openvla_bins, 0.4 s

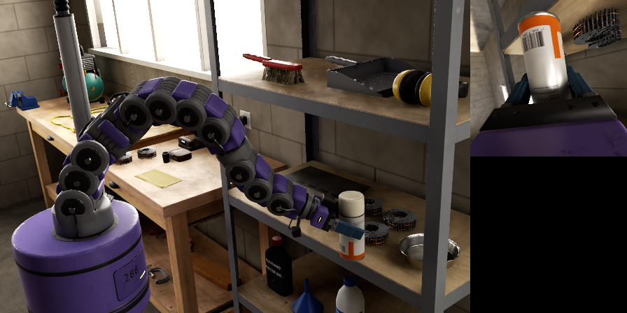R 316 182 1358, 93 37 7, 7 -35 94, 69. Base. Camera 836, -8 -94 -34

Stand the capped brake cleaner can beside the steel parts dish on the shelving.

178 132 138 126 123 126 162 128 128 128
